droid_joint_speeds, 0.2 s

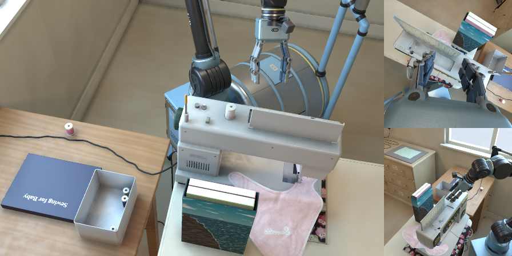R joints -86 -28 68 -17 60 -151, 351 393 452, 28 48 -83, 88 -48 1, 68. Camera 1026 983 1301, -36 -51 -78, -84 54 3

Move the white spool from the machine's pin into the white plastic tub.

[0.72, 0.00, 0.15, 0.40, 0.14, -0.47, 0.48]
